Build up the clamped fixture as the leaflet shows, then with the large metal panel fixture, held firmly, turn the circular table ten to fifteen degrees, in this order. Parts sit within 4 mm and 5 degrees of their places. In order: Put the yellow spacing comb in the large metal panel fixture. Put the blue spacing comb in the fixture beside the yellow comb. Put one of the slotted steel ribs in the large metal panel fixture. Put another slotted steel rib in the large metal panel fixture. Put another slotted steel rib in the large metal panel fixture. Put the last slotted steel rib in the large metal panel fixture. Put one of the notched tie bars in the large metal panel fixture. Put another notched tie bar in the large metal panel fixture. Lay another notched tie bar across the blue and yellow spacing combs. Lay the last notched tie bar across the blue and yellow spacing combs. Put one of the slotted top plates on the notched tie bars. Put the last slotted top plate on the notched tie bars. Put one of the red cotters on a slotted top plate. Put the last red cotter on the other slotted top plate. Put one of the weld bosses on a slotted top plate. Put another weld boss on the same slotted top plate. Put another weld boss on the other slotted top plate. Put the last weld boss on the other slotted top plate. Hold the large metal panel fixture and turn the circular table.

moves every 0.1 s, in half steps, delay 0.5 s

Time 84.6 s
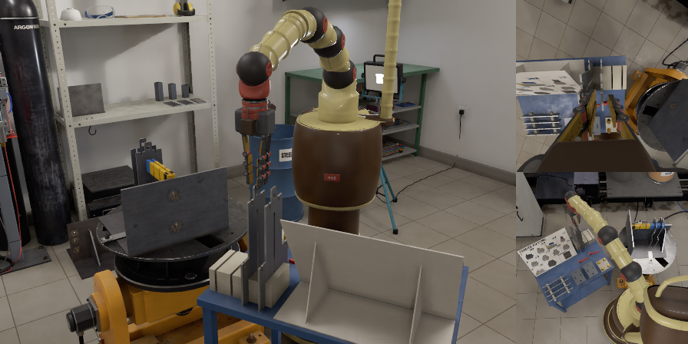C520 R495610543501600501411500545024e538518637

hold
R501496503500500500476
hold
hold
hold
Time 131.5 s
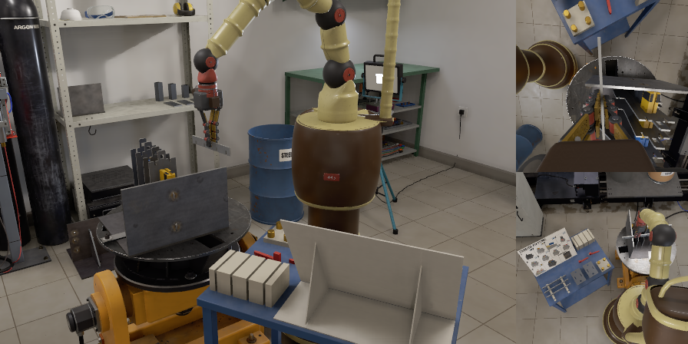C520 R453617660502600499423501437004e527482698

R439590536502506504500
R463606522501504503500
R485610510
R496600502500502504500
R503582499
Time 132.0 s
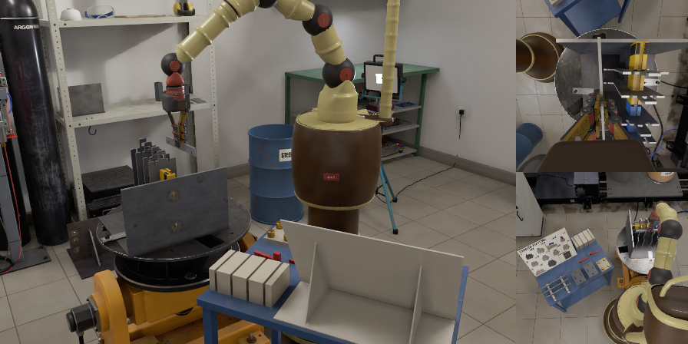C520 R424624676502600499418501442004e507493703

R503562499499502502500
R501540498
R500524500
R502508501
hold
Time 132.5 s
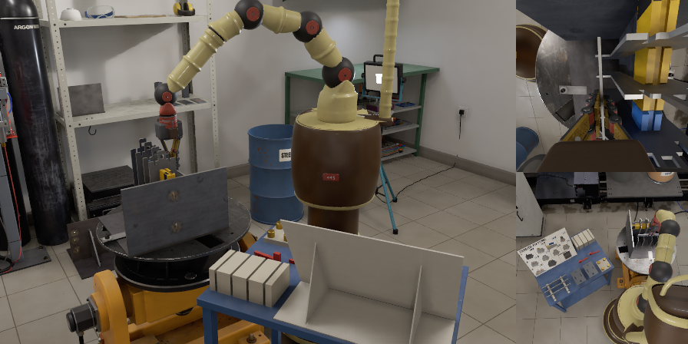C520 R417652680501600500416501445004e493511702

hold
R503496499
hold
R502496501
R503494502
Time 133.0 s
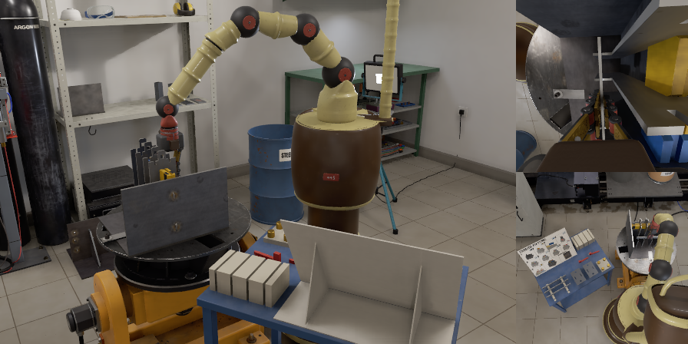C520 R417661680501600500416501446004e490518701

hold
hold
hold
hold
hold
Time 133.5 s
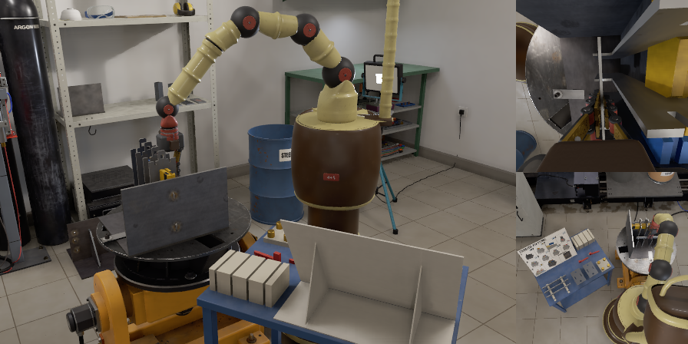C520 R417661680501600500416501446004e490518701

hold
R503496502
R504500500
R504502500
R503504499501500503500
R502504501
R503504502
R503506502
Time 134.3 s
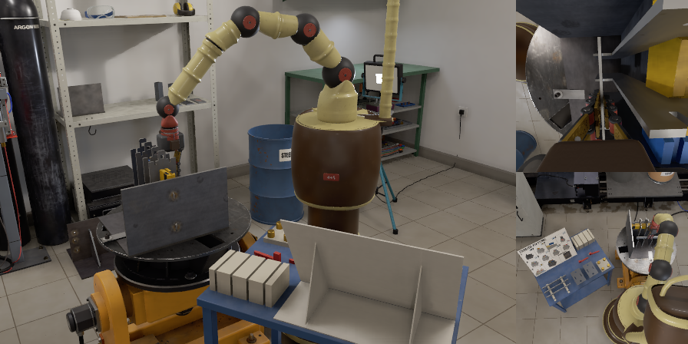C520 R417661680501600500416501446004e490518701

R502506501
R502506501
R502506501
R502506501
R502506501
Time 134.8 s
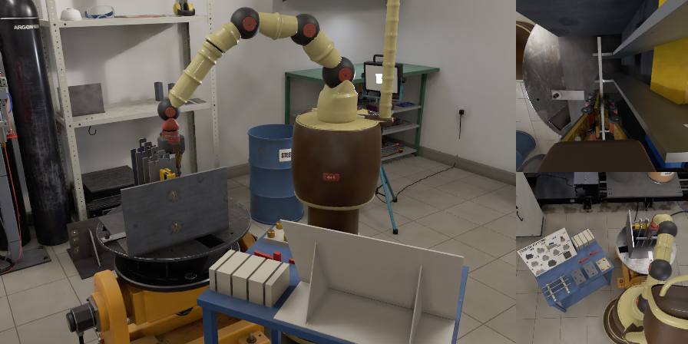C520 R418663680500600500416500446004e490519701

R502506501
R503506502
R503506502
R503508502
R503506499
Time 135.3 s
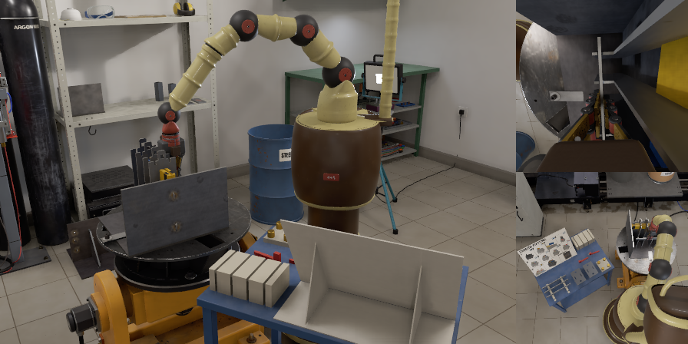C520 R417667680500600500416500446004e489521701

R503504499
R503502499
R504500500
R504500500
hold
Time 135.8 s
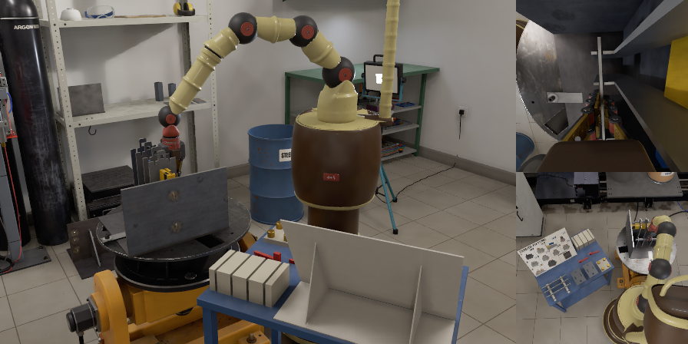C520 R417670680500600500416500446004e488523700

hold
R503500502500500500516
hold
hold
hold
hold
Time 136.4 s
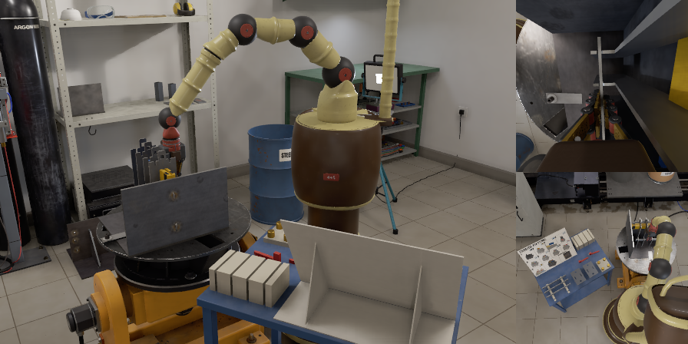C520 R417671680500600500416500446004e487524700

hold
R502494501
hold
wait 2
R502486501
R503472502
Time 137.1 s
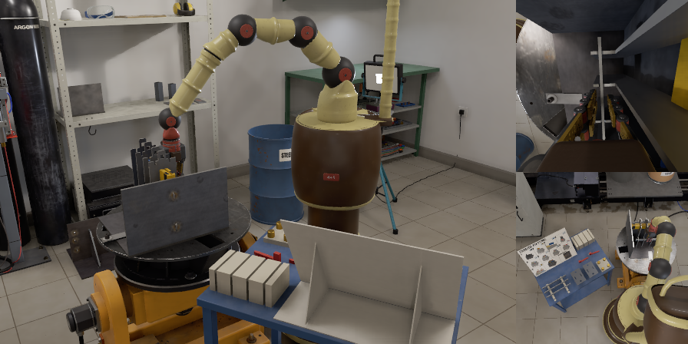C520 R418672680500600500416500446022e487525700

R503448502
R503428502
R500402500
R502386501
R502372501
R504366500
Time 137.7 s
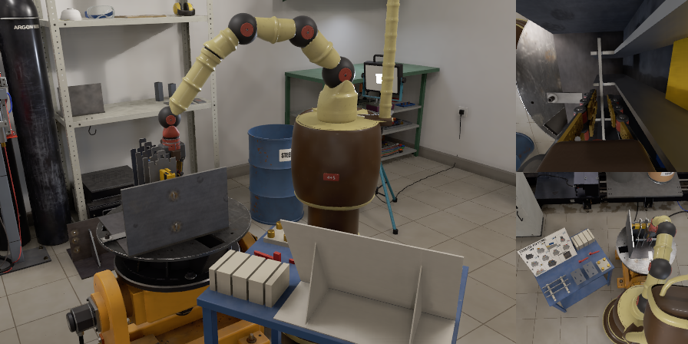C520 R417669680500600500416500446022e488523700

R514366497
R531372491501498498500
R558390481
R585412471501496498500
R608440464499494497500
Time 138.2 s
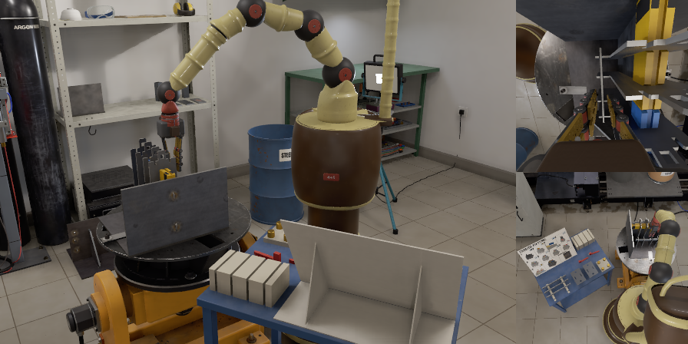C520 R418644680499600500416499446022e496507703

R618462459499492497500
R626484457499492497500
R627498455501490498500
R627512455501490498500
R624518456499490497500
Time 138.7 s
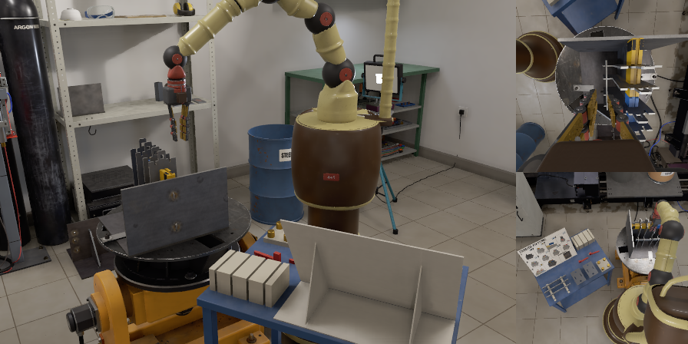C520 R429615676499600500417499444022e513488704

R624522456499490497500
R626522454499490497500
R627524452499490497500
R625526451499490497500
R621530449499488497500
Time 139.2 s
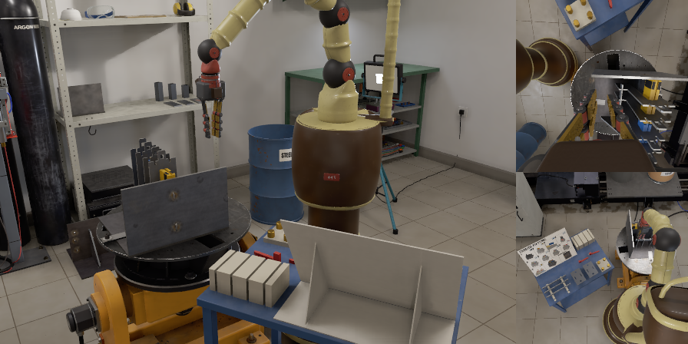C520 R460611664499600501422499438022e534477703

R619530445497488498500
R617534444497490498500
R617536442498490496500
R614540438499490497500
R609542435499490497500
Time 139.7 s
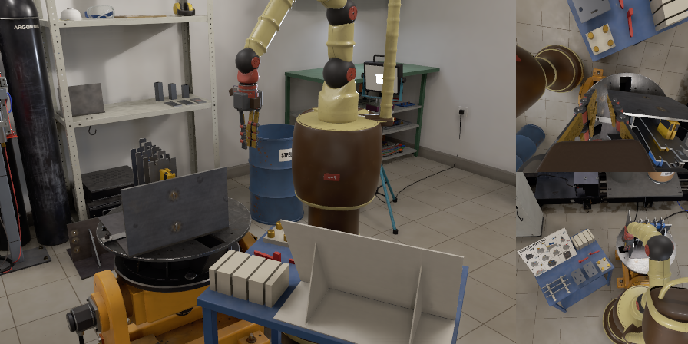C520 R492618651499600501427500431022e548474700

R605546430497490498500
R603548429497490498500
R603548429498490496500
R603546429498490496500
R603546429497490498500
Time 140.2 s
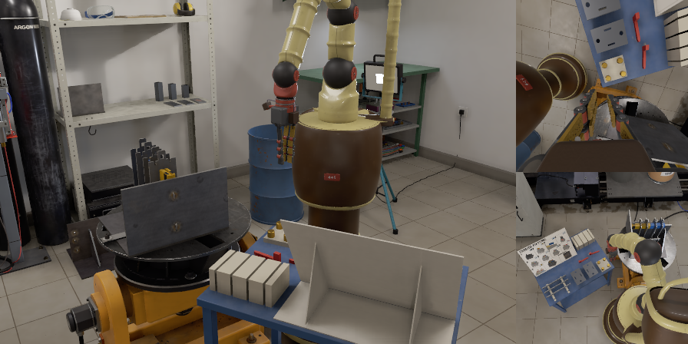C520 R522627636499600501434500425022e557476691

R603548429497488498500
R603548429498488496500
R603546429498490496500
R603544429498490496500
R603544429498492499500
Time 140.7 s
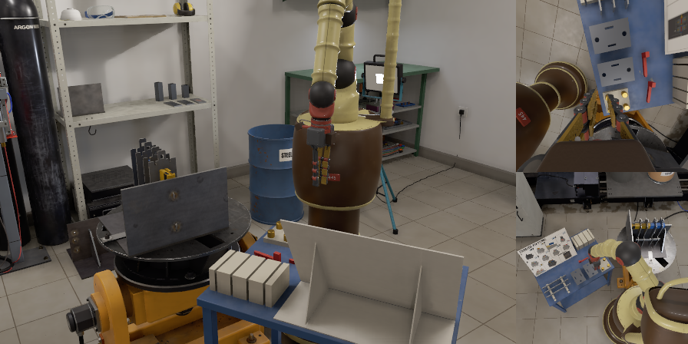C520 R549640617499600501441500419022e565484673

R603546429498492499500
R605546430497494498500
R602546431498496496500
R600546434498496496500
R590544440
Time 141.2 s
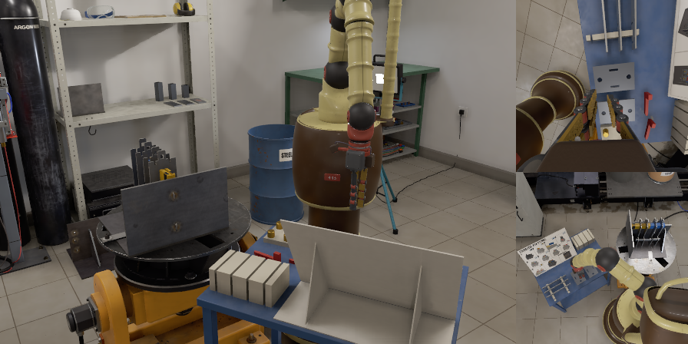C520 R576653598499600501450501414022e578496656

R577540448
R562534458
R549530469
R531522479
R515514490
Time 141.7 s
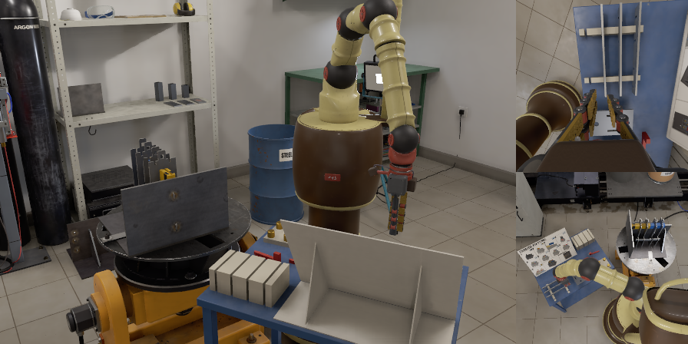C520 R603666579499600501454501411022e593512642

R504506498
hold
hold
hold
hold
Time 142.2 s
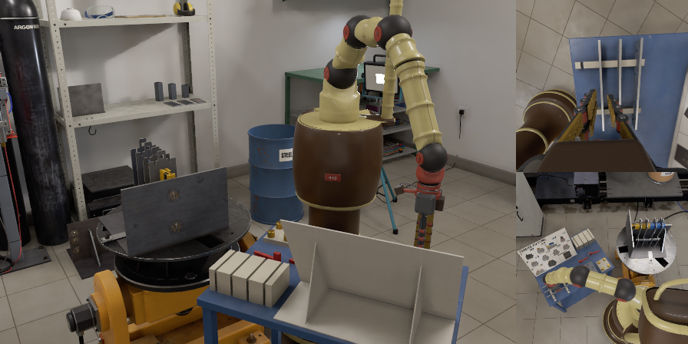C520 R618675569500600501454501411022e602525635

hold
R496494502
hold
hold
hold
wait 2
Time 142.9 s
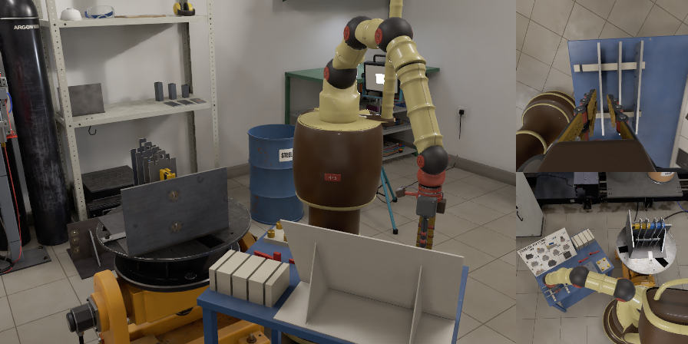C520 R619676568500600500454500411022e602526635

hold
R501504503
R502512504
R502522504
R501528503
R500532504
R499528502499500502500
R499520502
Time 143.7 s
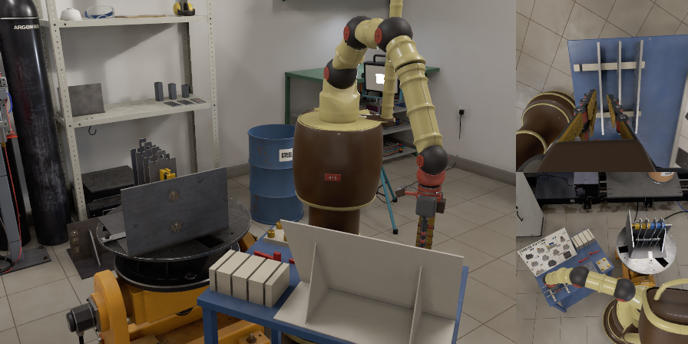C520 R619676568500600500454500411022e602526635

R499512502
hold
hold
R499496502500500500478
hold
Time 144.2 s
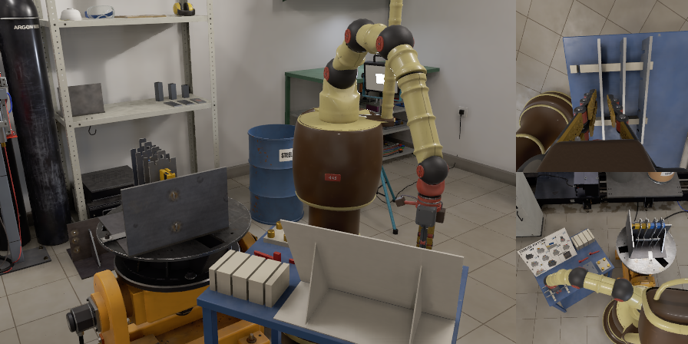C520 R619684568500600501454500411022e603532633

hold
hold
hold
hold
hold
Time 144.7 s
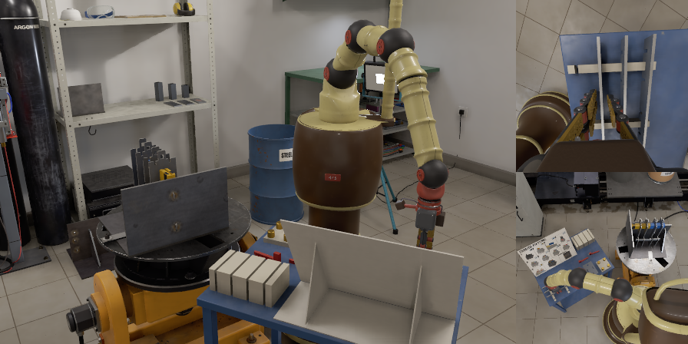C520 R619686568499600500454500411022e603534632

hold
hold
hold
R499494502
R499484502
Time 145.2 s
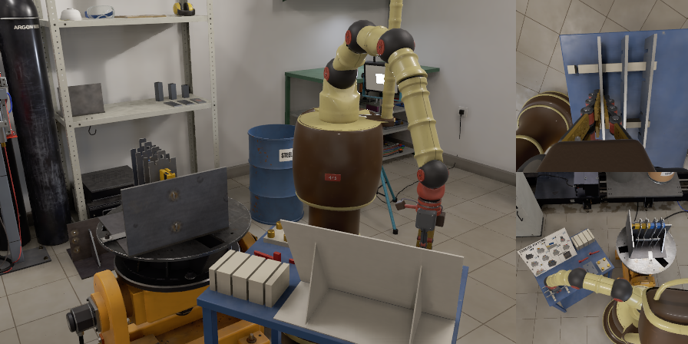C520 R619687568499600500454500411005e603534632

R499474502
R499468502
R499472502
R499480502
hold
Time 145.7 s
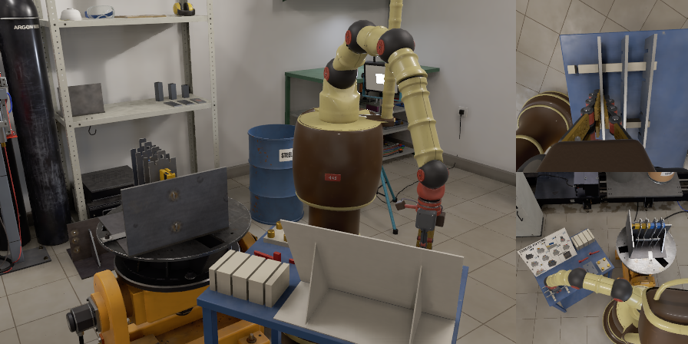C520 R619687568499600501454500411004e603534632

hold
hold
R499484502
R499470502
R499448502
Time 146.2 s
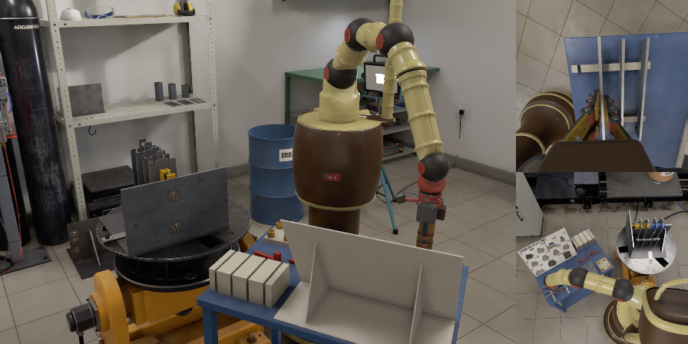C520 R619681568499600500454500411004e603530633

R498434503
R495422504
R491416504
R473402510
R452392518501502498500
R427394529501504498500
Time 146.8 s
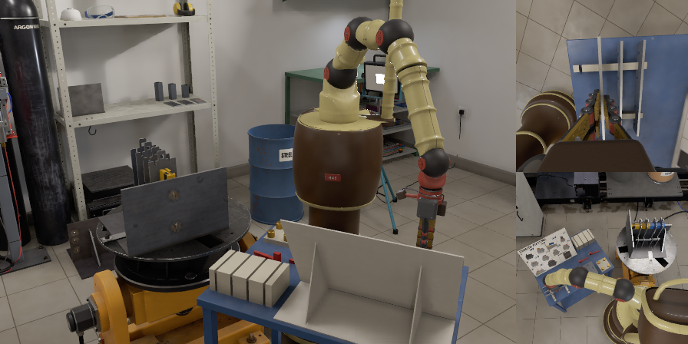C520 R619677568499600500454500411004e603526635

R407408535502506501500
R393424538502506501500
R388436540502506501500
R381446543502508501500
R377454545502508501500
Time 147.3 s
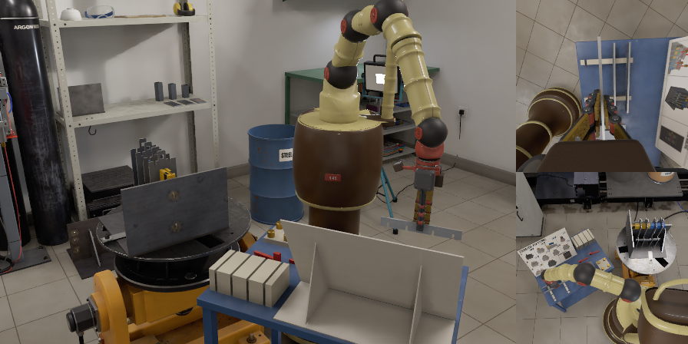C520 R614654570500600500454500411004e598509643

R374460546502508501500
R374462546501508503500
R376464544501508503500
R376464544501508503500
R373464545502510501500
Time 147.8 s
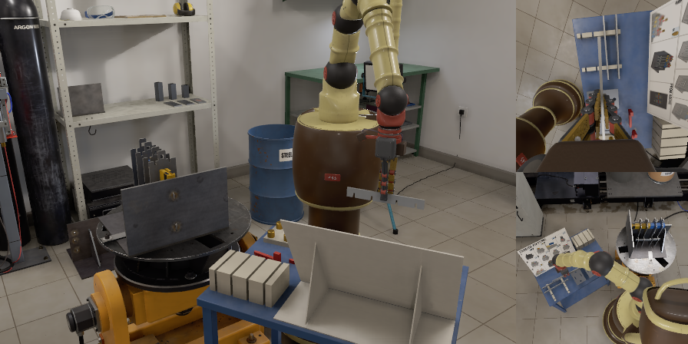C520 R587635580501600500449500414004e583492656

R371464544502510501500
R373464545501508503500
R374466543501508503500
R374466543501508503500
R372466542502508501500
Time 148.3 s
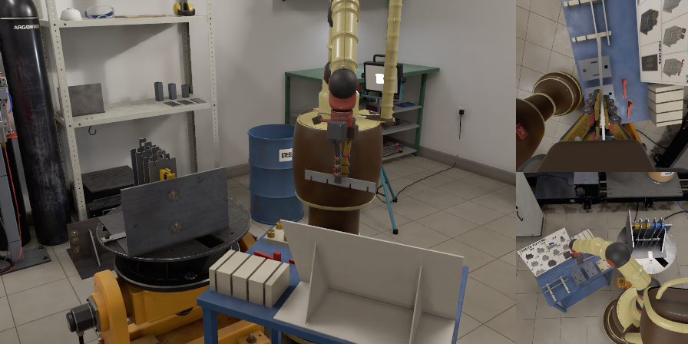C520 R555626591501600499443500418004e568484668

R372468542501508503500
R372470542501508503500
R373470545501508503500
R374472546502508501500
R375474549501508503500
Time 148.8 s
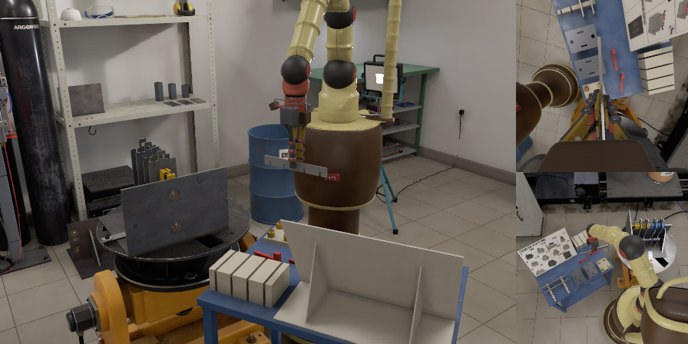C520 R522617603501600499437500422004e556480677

R375476549501508503500
R376476552501510503500
R378478553501510503500
R378478553501508503500
R378478553501508503500
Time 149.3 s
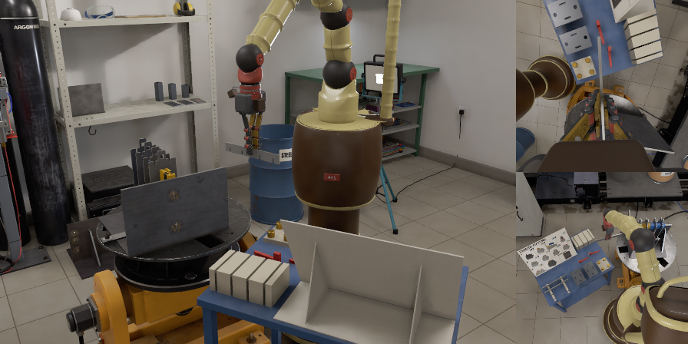C520 R489610614501600500432500427004e543480682

R378480555501508503500
R378480555501508503500
R380482556501508503500
R380484556499508502500
R380492556499508502500
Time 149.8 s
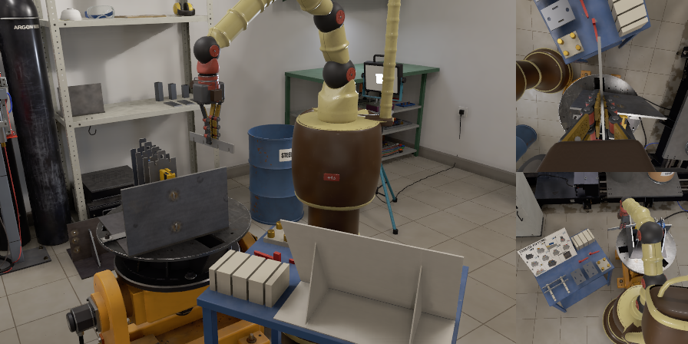C520 R456605627500600500426500432004e528484686

R380500556501508503500
R384518554501508503500
R388532552501508503500
R402554546501506503500
R418572540501504503500
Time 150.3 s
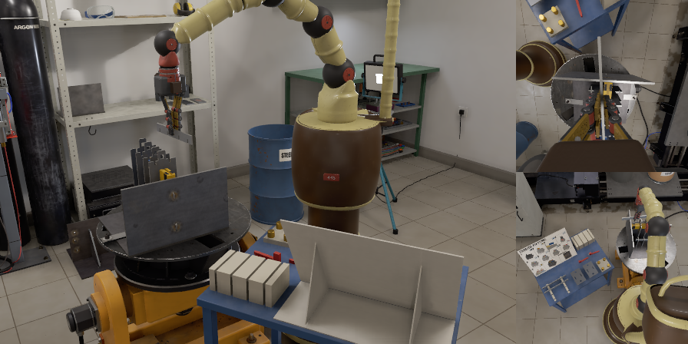C520 R427602640500600500422500437004e510493689

R444596527499504502500
R467612515
R489624507501502503500
R499626502
R504616500
